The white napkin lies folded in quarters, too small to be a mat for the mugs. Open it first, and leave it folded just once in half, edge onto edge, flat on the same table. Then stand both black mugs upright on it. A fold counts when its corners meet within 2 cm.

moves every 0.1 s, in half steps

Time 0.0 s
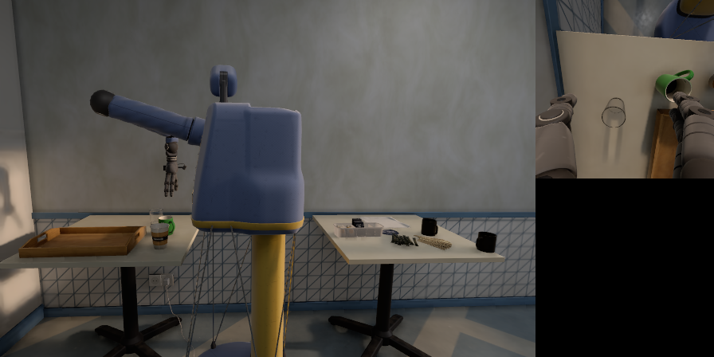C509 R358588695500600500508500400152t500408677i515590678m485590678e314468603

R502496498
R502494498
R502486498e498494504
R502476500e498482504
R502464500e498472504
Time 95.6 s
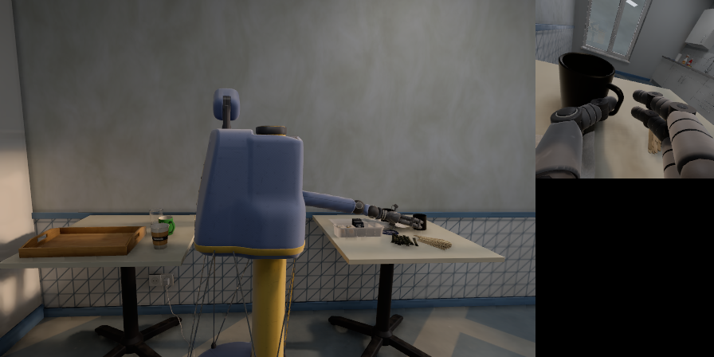C509 R727631680593520470477470407024t500476676i515522678m485522678e537594709

hold
hold
hold
R498496494514500495500
R499498490528502492500
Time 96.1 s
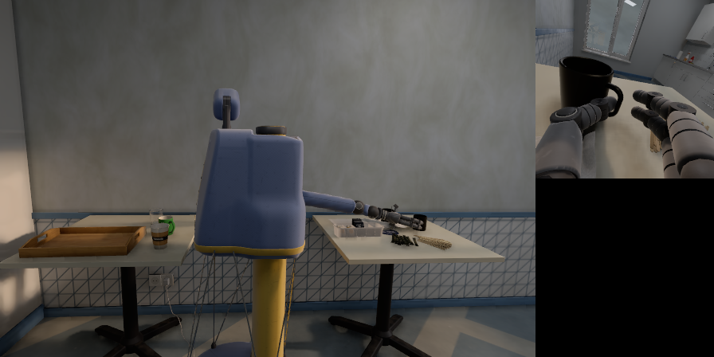C509 R727631680594520471476477406024t500476676i515522678m485522678e537594709

R501498488534504494500e508494497
R501498488534504498500
R501498486534504502500t500501501
R501494486534504506500
R501496486533504514500
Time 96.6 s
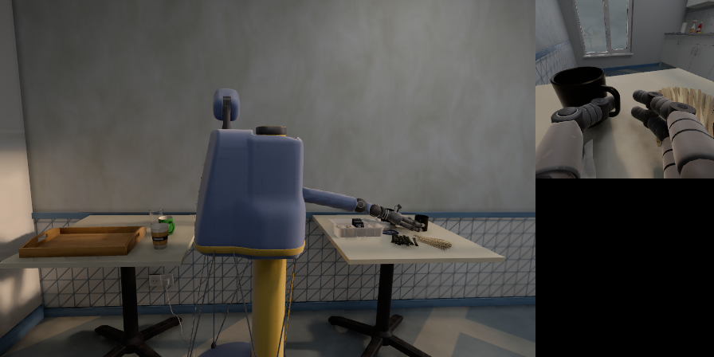C509 R727632677592529475472507404024t500476677i515522678m485522678e539589711

R503494486529502518500t500501500
R503494486528502522500e531462488
R503496486528502524500e535474478
R501494490526502526500t500501499e540476471
R502494494526500528500e544472465
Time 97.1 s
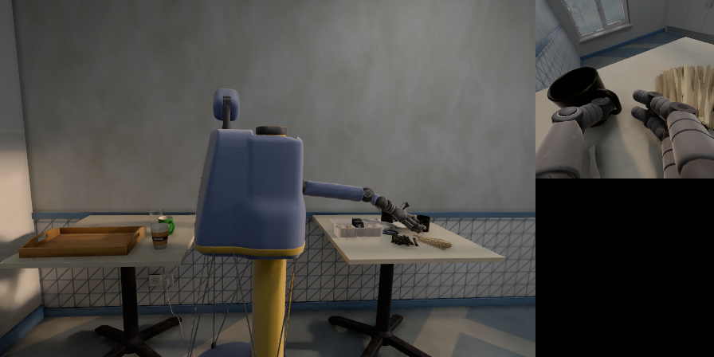C509 R728632674584552484467524409023t500477677i515522678m485522678e546580708

R502492494524498530500e551472454
R502492496522494531500e556486440
R500494494518492529500t500499500e553498432
R500494494510490525500e551504430
R500494498500482524500e549504426
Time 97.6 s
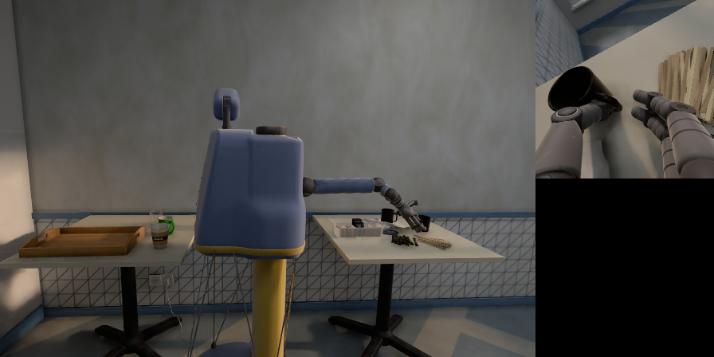C509 R728632674569572498466530411023t500477676i515522678m485522678e558578695

R498494500491474521500e547504429
R498496498485472515500t500499500
R498496500481474509500
R498494504476476502500
R498492504472478496500e500502500
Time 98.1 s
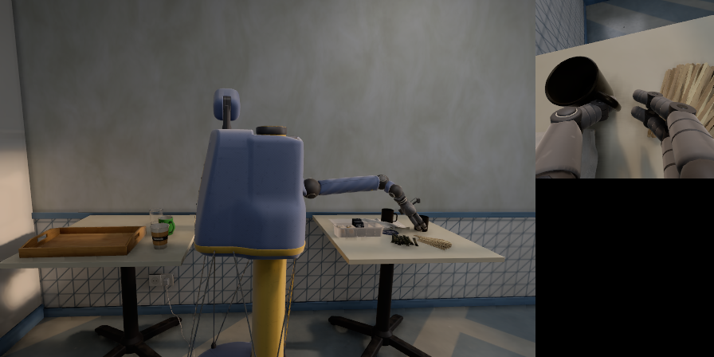C509 R728631675563578499485511402024t500476676i515522678m485522678e564578684

R496494504470480496500e495494510
R496492504470482496500
R496492504470484496500e499492510
R496494506470484496500e495490514
R497492508468486498500
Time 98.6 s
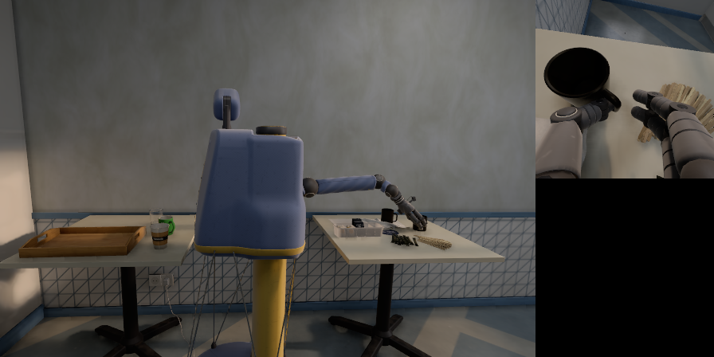C509 R728630676566574488501484401024t500476676i515522678m485522678e562578689

R494494506468486498500e499494508
R494494506466486498500
R495494508468488498500t500500501e499492508
R496496506480494499500
hold
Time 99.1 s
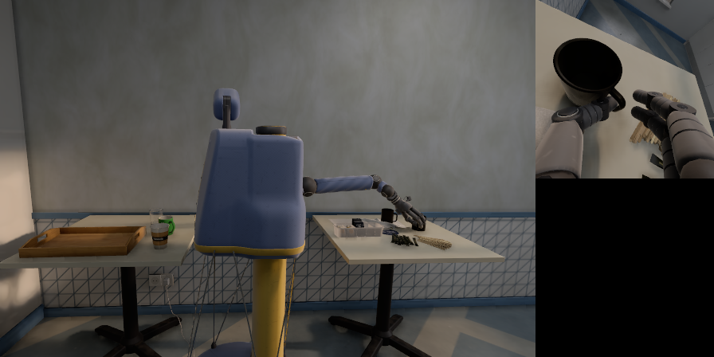C509 R728629678568570477509461409023t500477677i515522678m485522678e560577692

hold
R498494498t500499500
R498494498498500498500
R504494498485498493500e498504500
R508496495475496488500e490510507
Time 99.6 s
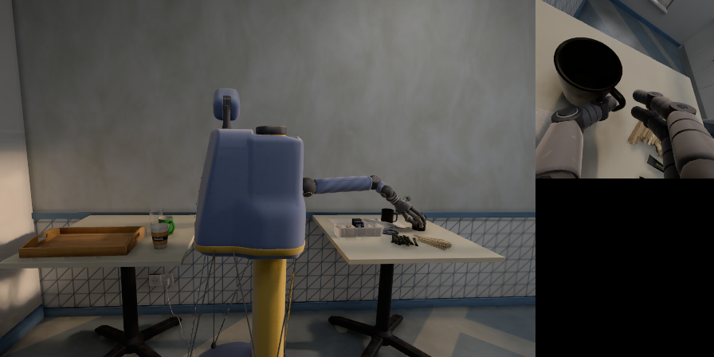C509 R728629678570566473509454412025t500475677i515522678m485522678e559578693

R508498495471496482500e485520513
R508498495473498480500t500501499e481524513
R504496498477500482500e483520511
R502496496481500483500e485516511
R502498494485500483500e487514511
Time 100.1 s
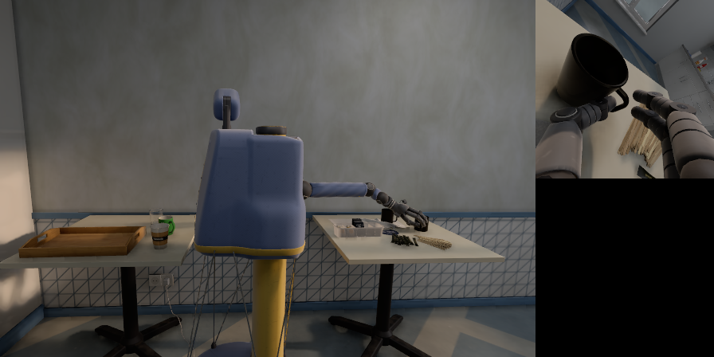C509 R731629677579548462503436423025t500475677i515522678m485522678e554583698

R504498496485502483500t500502499
R504498496485502481500e490514501
R502498496487500481500
R494498498498500478500t500502499e479524512
R490498497512500477500
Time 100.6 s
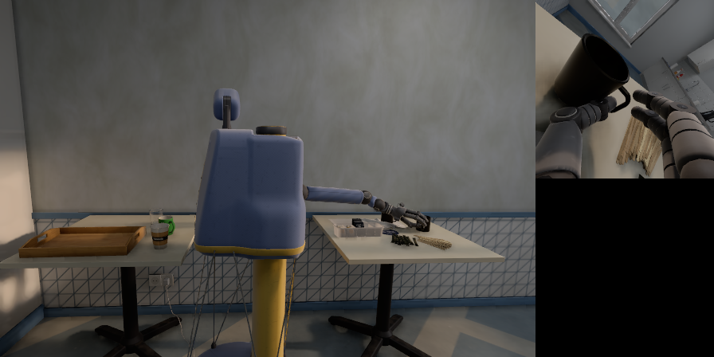C509 R731629677586531459491431428024t500476676i515522678m485522678e549588701

R488498499517498479500t500502500e473516522
R490496499517498481500t500502500
R490498499515498483500
R490498501517498485500
R490498501521498482500t500502500
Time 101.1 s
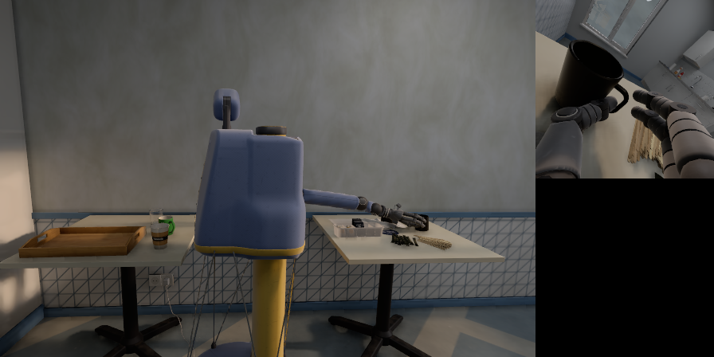C509 R729629677591523464482445418024t500476676i515522678m485522678e542592706

R488498501527498482500
R488500499531500484500
R488498501533500486500
R490500503533500488500
R490500501533500488500
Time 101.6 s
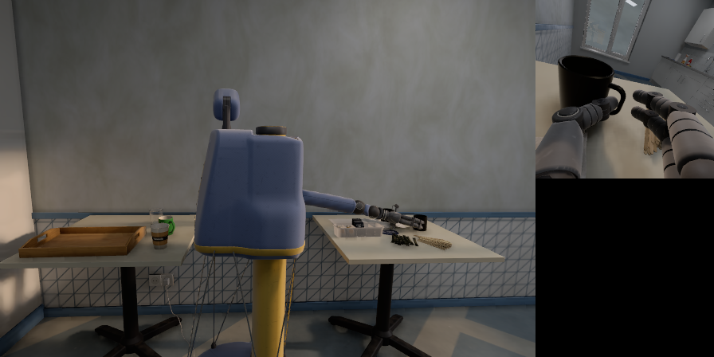C509 R727630678593520470476473407022t500478677i515522678m485522678e538593710

R490498503533502490500e494506502
R490500505532502494500t500499500e496504500
R494500502520502497500
R498496498508500497500
R498496498t500499500
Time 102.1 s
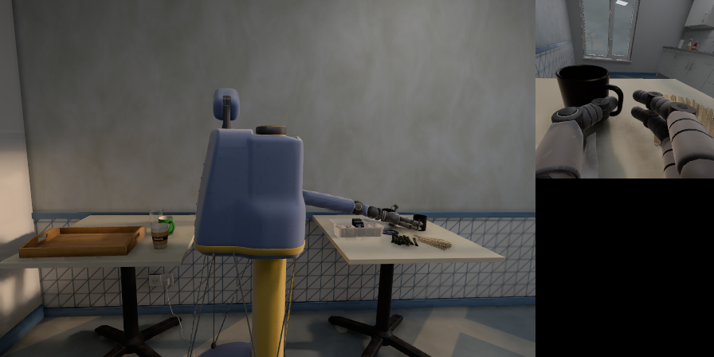C509 R726631679594520473474492404023t500477677i515522678m485522678e536593711

Rt500499500
hold
Rt500499500
R500496496506502500500t500499500
R501498492518502503500
R505496488530504506500t500499500
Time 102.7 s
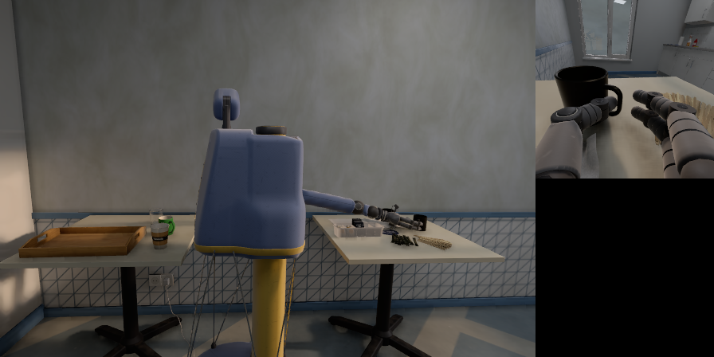C509 R726631679594523473473497404024t500476677i515522678m485522678e537591711

R505496486533504510500
R505496488531504514500
R503496488527502518500e530468492
R505492486528502522500e533464486
R503494486526502524500t500501500e541456483
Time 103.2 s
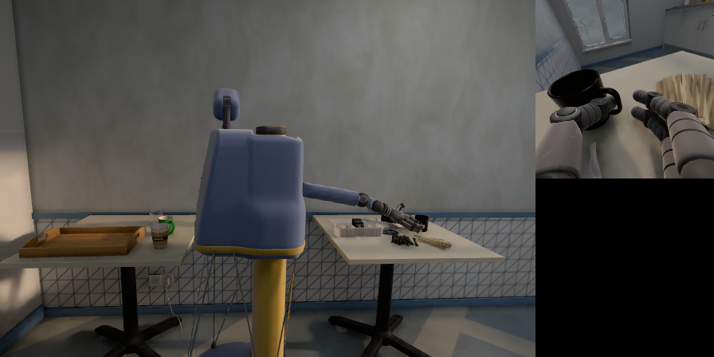C509 R727632676589541479469520407025t500475677i515522678m485522678e543581711

R503492490526502526500e544458475
R502494494526500530500e547478459
R502492494526496530500e552496444
R502492494522496531500e555504432
R502494494518492529500t500501500e557508424
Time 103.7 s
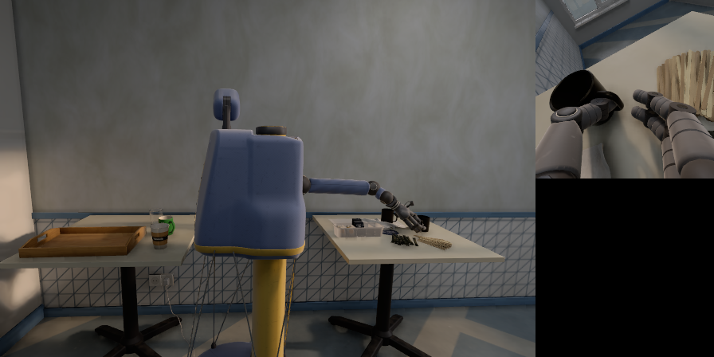C509 R728631675576564492463533413024t500476677i515522678m485522678e554577701

R500496496510488525500e553506426
R500496496502482522500e551506426
R500494498493474521500t500501499e549504424
R498496496487472517500e541504433
R496496498481474509500
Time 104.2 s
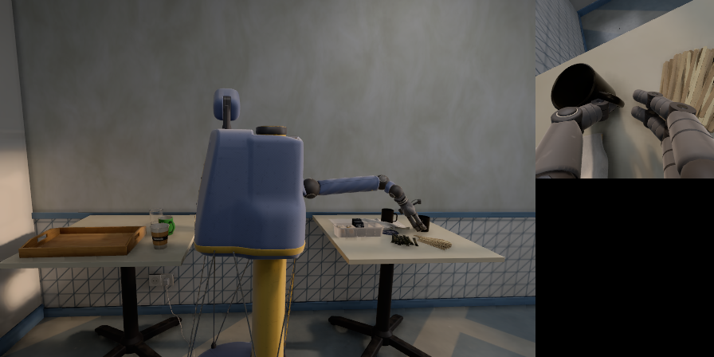C509 R728631675562578503473526407023t500477676i515522678m485522678e564579684

R496496502476476502500e509498485
R496494506472478496500e502492504
R496492504470478494500t500499501e497492512
R496492504472480496500e495492512
R496492502472484496500e497494510
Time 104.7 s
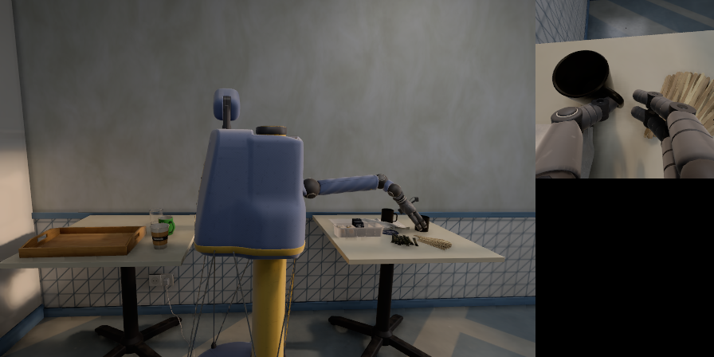C509 R728630676563578496493501400023t500477676i515522678m485522678e564578685

R496492502470484496500t500499500e497494510
R496492504468484496500e495494512
R496492506468486496500e495490514
R495492508470488496500e493494515
R495492508470490496500e493494513
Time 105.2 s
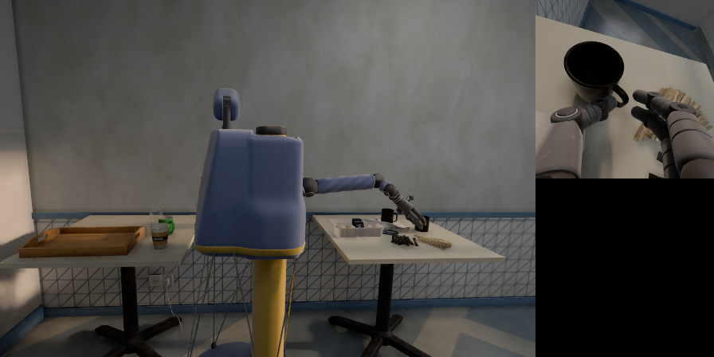C509 R727629677566573483506473404024t500476676i515522678m485522678e561577690

R494494504472492496500e495498510
R496494504
R498498500496498500500
hold
R498496496
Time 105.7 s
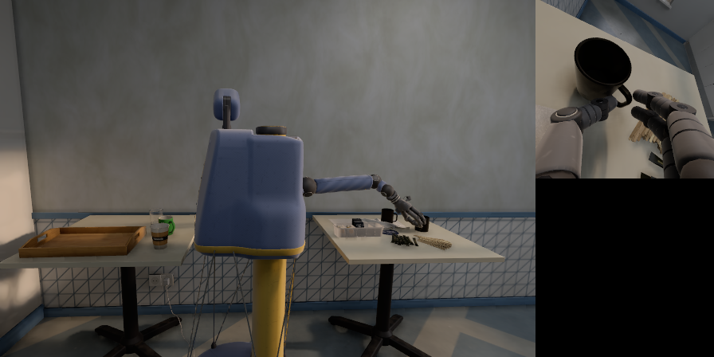C509 R727629678568570477510460409024t500476676i515522678m485522678e560577692

R496494496
R491494493
R485492487e491498513
R479490481e484494525
R471482480e478488536
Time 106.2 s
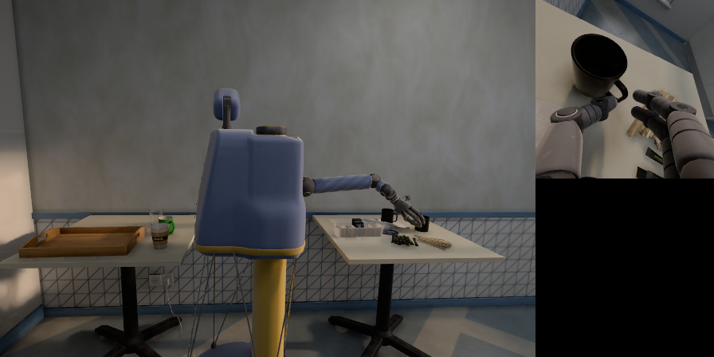C509 R725628676568570477510461409024t500476676i515522678m485522678e557577696

R459472481e469496540
R445460486500502502500t500493500i500507500m500508500
R431452493505502508500t500485500i500516500m500516500
R420450504509502511500t500478500i500523500m500523500
R415460514511502515500t500479500i500522500m500521500
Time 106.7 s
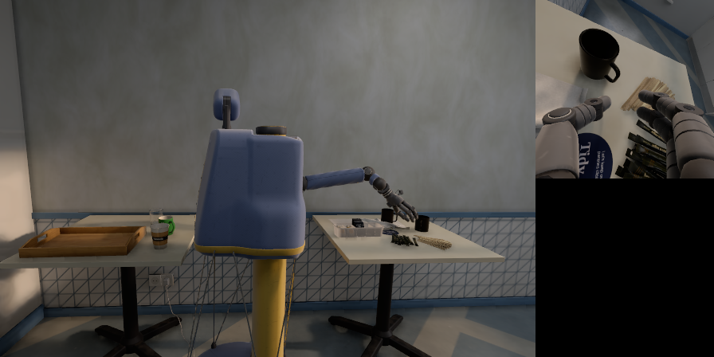C509 R709618674565573480511465407051t500463677i515536678m485535678e547575709

R414474528511502517500i500514500m500514500e472480536
R419484542511502515500
R424492554511502515500
R428492561511502515500
R428494563509502513500
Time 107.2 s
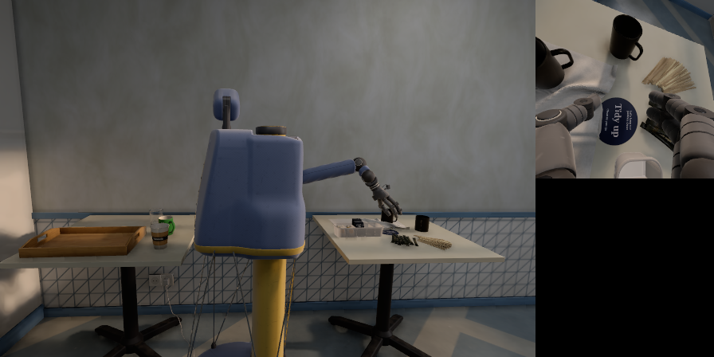C509 R688615687555582488514477404078t500449677i515549678m485549678e538570721

R426496559509500513500
R424502558509500513500
R426514553509502511500
R425526551509502511500
R427536547507500512500
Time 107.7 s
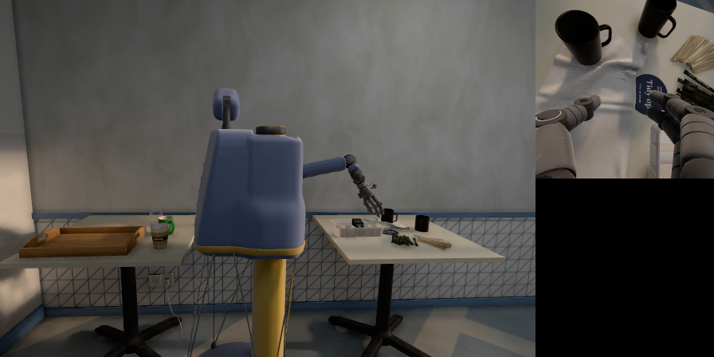C509 R668619703547588495515486402078t500449677i515549678m485549678e526566732

R431542543507500510500
R433548543507500510500
R444542536507500508500
R469522516
hold
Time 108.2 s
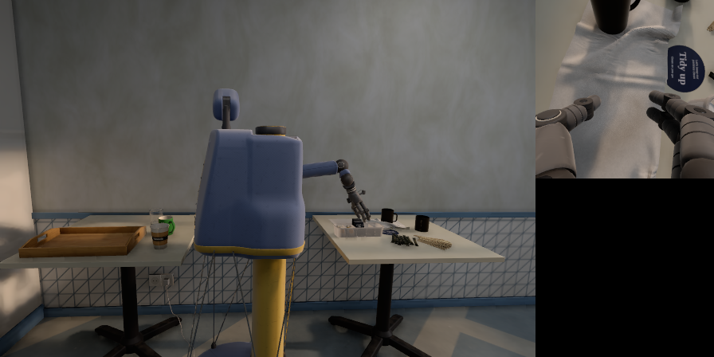C509 R654630713542591500516492402078t500449677i515549678m485549678e514567738

R500496496500500502500
hold
hold
R498518500
R498536498
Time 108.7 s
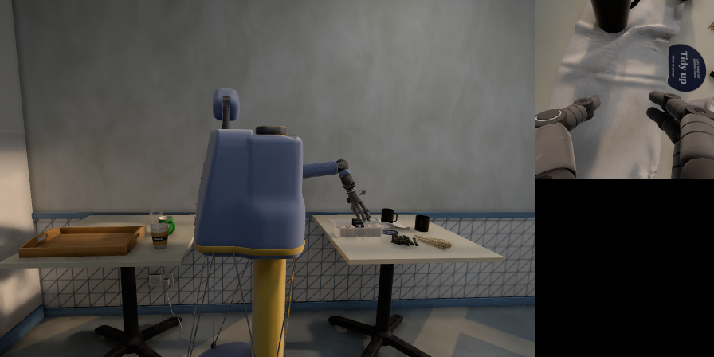C509 R654631713541591500516493402078t500449677i515549678m485549678e515567738

R498534498
R498520498
R498510498
R498506498
R494508498500502500500
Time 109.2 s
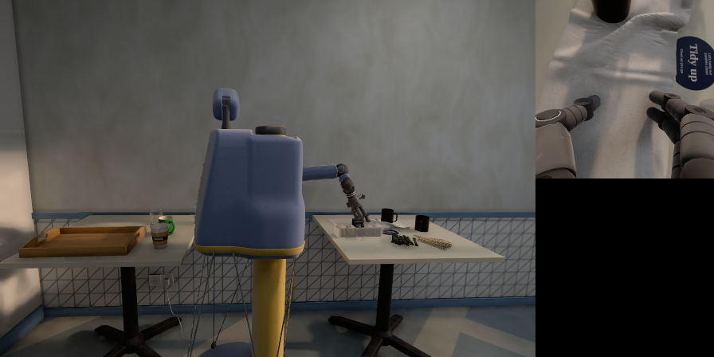C509 R654637713541591500516493402078t500449676i515549678m485549678e514569738

R488506499498504500500
R480506501498506500500e480510507
R476506502498508500500
R476506502498508500500
R478506504498506502500m500500501
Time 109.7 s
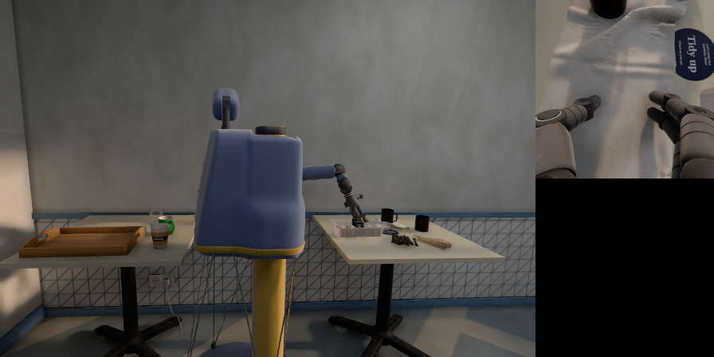C509 R650637714542591498510493401077t500450676i515549678m485550678e510569740

R480506503498506502500
R482506501t500498501
R486506499498502500500
hold
hold
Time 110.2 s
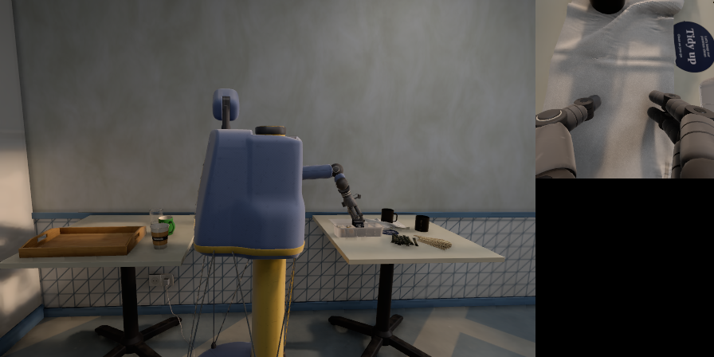C509 R647637714541591497507493400078t500449677i515549678m485551678e507568742

Rt500498500m500499500
Rm500498500
R496502498
R496498498
R492496501498502502500
R488496501500504500500
R486498501500504500500m500500499
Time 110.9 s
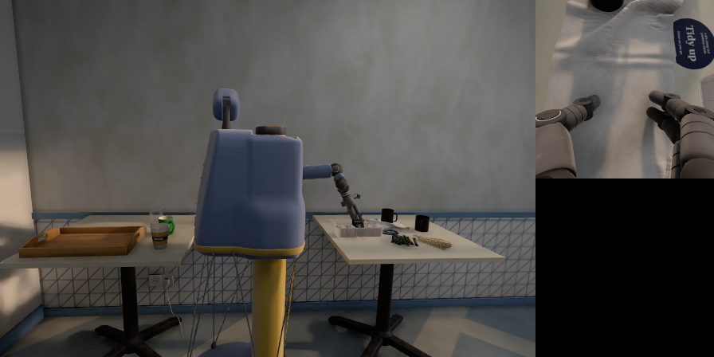C509 R646637715541591496505493400079t500448677i515549678m485549678e506568742

R484498499500504500500m500501500
R486498499500504500500t500499500m500501500
R488496499498504500500
R492496499
hold
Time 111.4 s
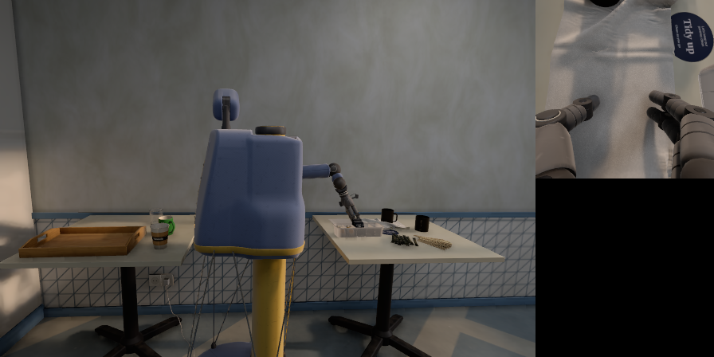C509 R643637715541591494502492400080t500447677i515549678m485550678e504567744

hold
R485484493506512504500t500501500
R471470488512524505500
R471468484512528505500
R477478482513528507500t500501500e506472504
